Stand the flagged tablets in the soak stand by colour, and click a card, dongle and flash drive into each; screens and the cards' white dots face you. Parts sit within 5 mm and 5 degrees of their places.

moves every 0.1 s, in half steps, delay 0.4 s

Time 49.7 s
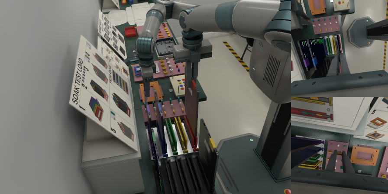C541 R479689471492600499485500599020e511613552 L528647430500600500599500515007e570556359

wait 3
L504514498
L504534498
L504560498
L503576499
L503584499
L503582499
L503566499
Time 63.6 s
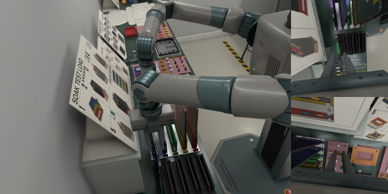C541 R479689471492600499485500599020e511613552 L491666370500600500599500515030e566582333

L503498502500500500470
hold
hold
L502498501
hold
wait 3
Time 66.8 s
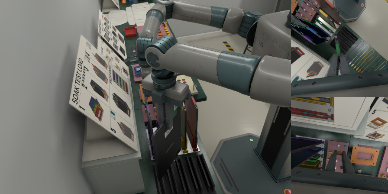C541 R479689471492600499485500599020e511613552 L503644377500600499577500436007e574576330

L560496540500630500500e496522488
L545496545500630500500e482524498
L508496559501630498500e455522523
L469496575501626498500e427518551
L437496604501616498500
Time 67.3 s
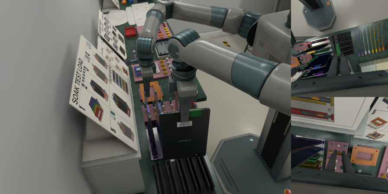C541 R479689470492600499485500599020e511613552 L517644384500600500496500400007e577581324

L423498629500604500500
L429504649499586502500
L444510652499568502500
L463514630502548501500e424510606
L478512599502532501500
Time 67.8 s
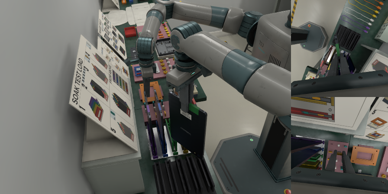C541 R479689470492600499485500599020e511613552 L517644396501600500421501439007e568584329

L490508557502518501500
L497502527
hold
hold
hold
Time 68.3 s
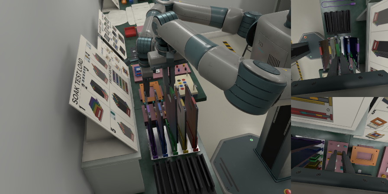C541 R479689471492600499485500599020e511613552 L506647423501600500402501481007e550586351

L503512499
L503532499
L504558498
L504576498
L504584498
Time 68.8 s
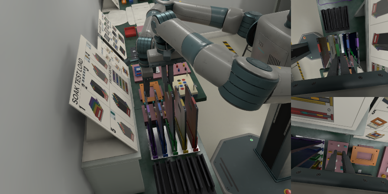C541 R479689471492600499485500599020e511613552 L505647427500600500401500485007e549586354

L503582499
L503566499
L503546499e489528498
L504524500e494512501
hold
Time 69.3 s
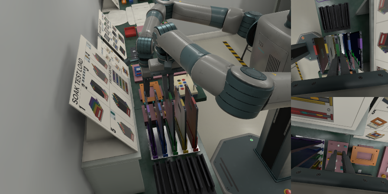C541 R479689471492600499485500599020e511613552 L505659426500600500401500485007e547593352

hold
hold
hold
L501502498500500500523
hold
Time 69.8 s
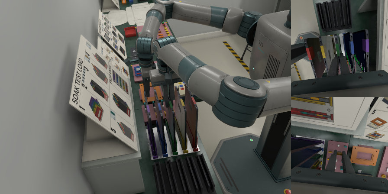C541 R479689471492600499485500599020e511613552 L505669427500600500401500485007e545597351

hold
L503500499
R501494498 L503492499
R503478492 L503458499
R502454485 L503418495
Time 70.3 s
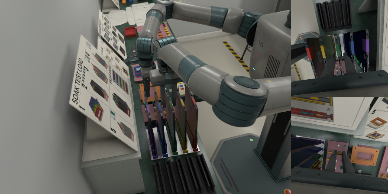C541 R479689471492600499485500599020e511613552 L505669427500600500401500485030e545597351

R503416469e499456468 L508392477
R503380454e501434453 L514388452
R503354443e502422440 L524408413
R504344434e504418429 L533432381500500500530
R505346425 L539456356
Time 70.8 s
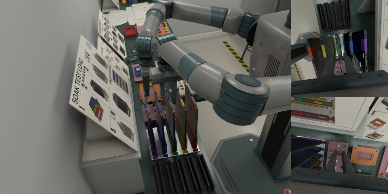C541 R479688470492600499485500599020e511612551 L505666427500600500401500485030e546595351

R505356413 L543472345e584510390
R508390397 L545478342e590516391
R513428383 L545478342e593520398
R513468390 L546478340e595522406
R511496408 L544476341e595526413
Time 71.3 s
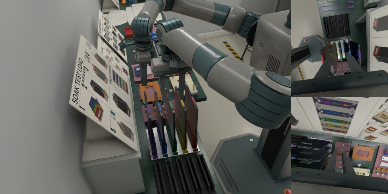C541 R479660459492600498485500599020e512597541 L509647410499600500401499485060e557589339

R507506440 L544474344e594526422
L543470352e588524435
L536474379e571520450
L528478411
L517486447
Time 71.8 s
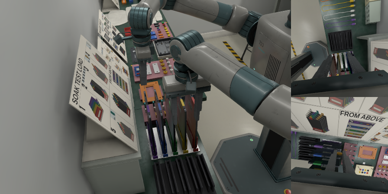C541 R481646438492600499485499599020e512589520 L517643378499600501401499485060e576592318

hold
L503496492498500499500
hold
hold
L503498502
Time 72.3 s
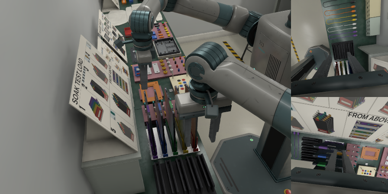C541 R481647434492600499485500599020e512589516 L524639354499600501401500485060e591596307

hold
hold
R501498506 L502498504
R500498507 L501496506
hold
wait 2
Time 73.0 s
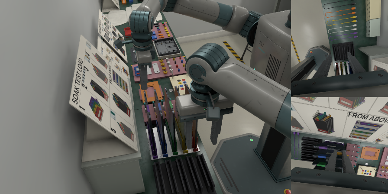C541 R481647434492600499485500599020e512589516 L524639353500600500401500485060e591596307

hold
R502508501
R502520501
R503528502
R503530502
R503520502
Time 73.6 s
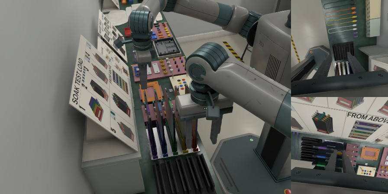C541 R481647435492600499485500599020e512590517 L524639353500600500401500485060e591596307

R502510501
hold
hold
hold
R502510504
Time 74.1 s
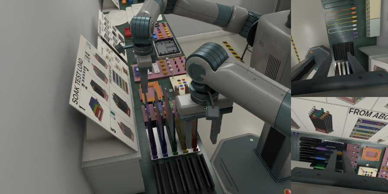C541 R481652435492600499485500599020e511592517 L524639353500600500401500485060e591596307

R502522504
R502532504
R501536503
R501528503
hold
hold
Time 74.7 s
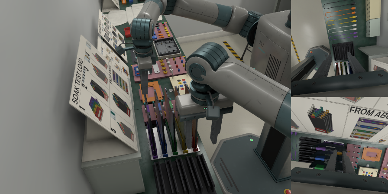C541 R481654435492600499485500599020e510593517 L524639353500600500401500485060e591596307

hold
R501502503
R501500503500500500514
hold
hold
hold
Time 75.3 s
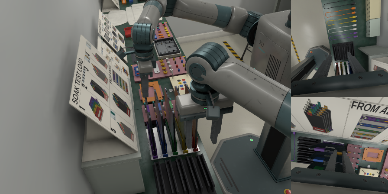C541 R481658435492600499485500599020e509595518 L524639353500600500401500485060e591596307

R503492502
R503472499
R502448501e511472490
R503430514499492502500
R507432538500478504500
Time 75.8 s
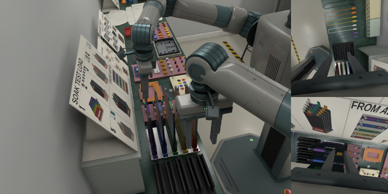C541 R481658435492600499485500599034e509596518 L524639353500600500401500485060e591596307

R511466576498452506500
R514508606496428510488
R514566617494406510500
R515610611492396509500e501598656
R520644588492392509500e502616636
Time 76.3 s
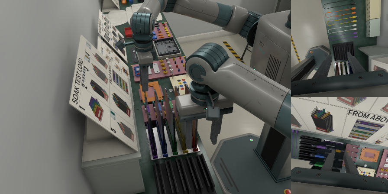C541 R481648437490600498479500598034e511591519 L524639353500600500401500485060e591596307

R523664564491392506500e504620609
R527674540492394505500
R526678526495396504500
R525676509500402500500
R523666498507412500500e484598480
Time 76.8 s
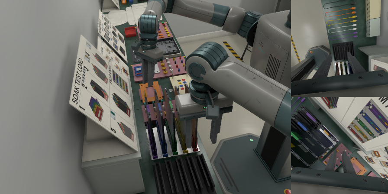C541 R484665457489598486424500565022e512603547 L524639354500600500401500485060e591596307

R517634492509430501500e482572465
R511598490509450501500e485546464
R507556493504470500500
R504526498
hold
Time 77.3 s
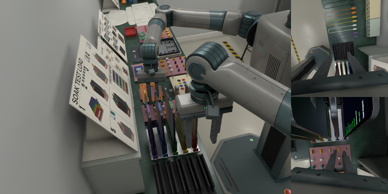C541 R488700461500598482400500503022e511626556 L524638354500600500401500485060e591596307

hold
hold
hold
hold
hold
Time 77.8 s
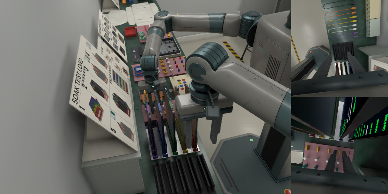C541 R489710459503599484401500485022e509632552 L524639353500600500401500485060e591596307

R500498500
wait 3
R503514502
R504528500
R504538500
R502536501
R502524501
hold
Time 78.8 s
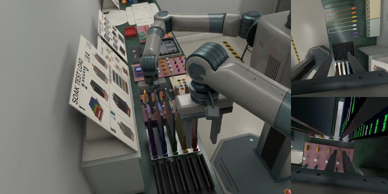C541 R489710459503599484401500486022e509633551 L524639353500600500401500485060e591596307

hold
hold
R501498503500500500478
hold
hold
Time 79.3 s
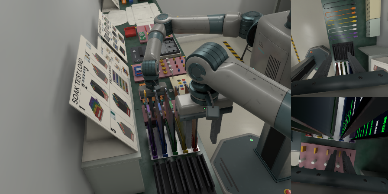C541 R489716459503599485401501486022e509636551 L524639353500600500401500485060e591596307

R502498501
hold
hold
R502480501
R502456501
R502414501
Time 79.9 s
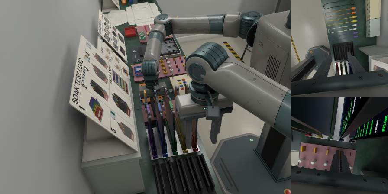C541 R489717459503599485401500486005e509636551 L524639353500600500401500485060e591596307

R503378502e502432504
R503348499
R503334495
R504326493
R504324490e506406483
R505324489
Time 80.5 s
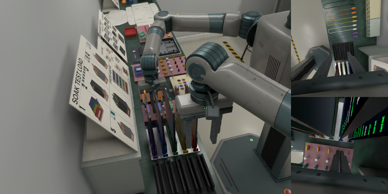C541 R489706459502599484401500486005e509631552 L524639353500600500401500485060e591597307

R505326484
R508338472
R510356454e503422438
R514398429e498438421
R517444406e491458405
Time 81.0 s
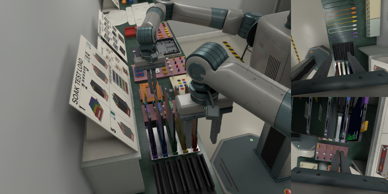C541 R489672458503599484401500486005e511612550 L524638353500600500401500485060e591596307

R518490405
R515514417499500502500
R510518447
hold
R504504493
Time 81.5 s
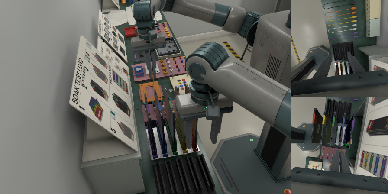C541 R491647447503599485401501486005e511598538 L524639353500600500401500485060e591596307

R503500499
hold
hold
R502502501
R502506501
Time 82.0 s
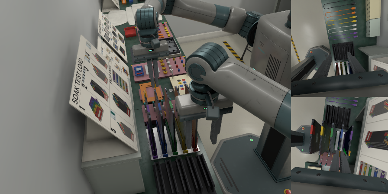C541 R492649436502599485401500486005e509598528 L524639353500600500401500485060e591596307

R502514501
R502520504
R502518504
R502510504
hold
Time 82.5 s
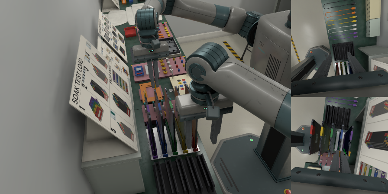C541 R492650436502599484401500486005e509598528 L524639353500600500401500485060e591596307

hold
hold
R501510503
R501522503
R501532503
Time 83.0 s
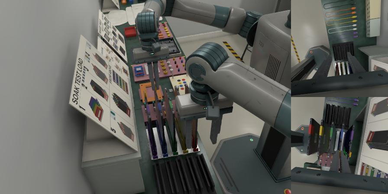C541 R492653436502599484401500486005e509600529 L524639353500600500401500485060e591596307

R502534504
R503526502
hold
hold
hold
R502502501
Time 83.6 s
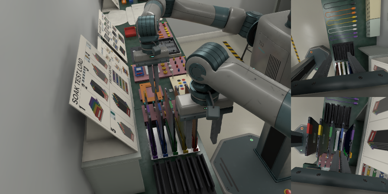C541 R492656436502599484401500486005e508602529 L524639353500600500401500485060e591596307

R501500503500500500517
hold
hold
hold
R502492504
R502466508e506480499
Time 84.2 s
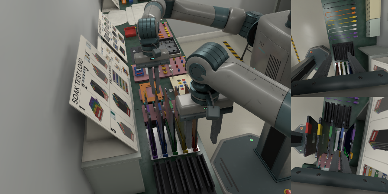C541 R492658436502599484401500486021e508603529 L524639353500600500401500485060e591596307

R499440521e510468506
R496440547e513472532
R495464575e512492560
R499524599e509526586
R505580605e508554600
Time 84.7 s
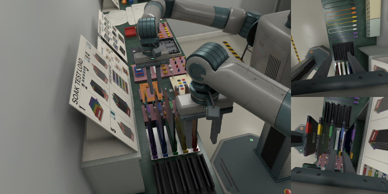C541 R492657436502599484401500486022e508603529 L524639353500600500401500485060e591596307

R513632588e503580589
R521660568e500590571
R529676544e497598550
R533680530e496598536
R536678522e497596524
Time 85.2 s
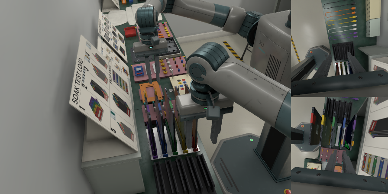C541 R492655450502599484401500486022e511602542 L524639353500600500401500485060e591596307

R536670518
R531642515
R524606510
R515564507
hold
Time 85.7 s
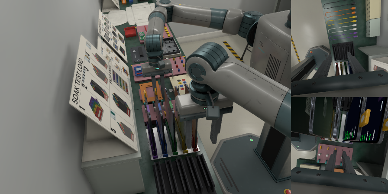C541 R496689459502599485401500486022e511620553 L524639353500600500401500485060e591596307

hold
hold
hold
hold
R502512501
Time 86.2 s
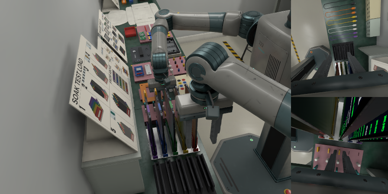C541 R500709461502599484401500486022e511632555 L524639353500600500401500485060e591596307

R502526501
R502536501
R502536501
R502524501
R502514501
R502504501
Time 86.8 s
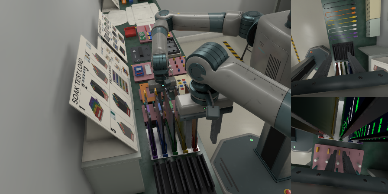C541 R500712461502599484401500486022e511633555 L524639353500600500401500485060e591596307

hold
hold
R502498501500500500478
hold
hold
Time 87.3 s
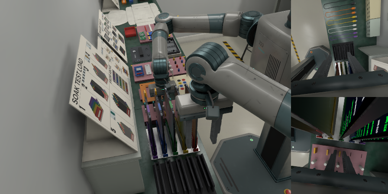C541 R500717461502599484401500486022e511636555 L524639353500600500401500485060e591596307

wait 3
R502478501
R502454501e498470499
R502414501
R502378501
R503350499
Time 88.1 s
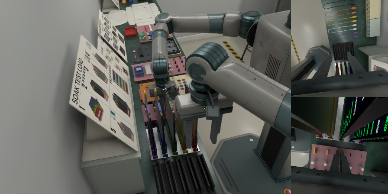C541 R500717461502599484401500486005e511636555 L524639353500600500401500485060e591596307

R502336497e504410493
R503330495e506404487
R504326490
R506324487
R506326483
